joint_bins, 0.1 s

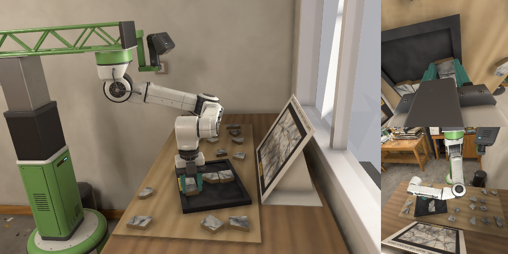R joints -17 72 89 108 -73 -96 -16, 649 -263 45, 0 0 -100, -96 -27 0, 46. Torso joints 435. Base. Camera 809 -1149 605, -16 92 -35, 99 14 -7

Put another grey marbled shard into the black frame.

128 128 128 128 128 128 128 165 128 128 128 128
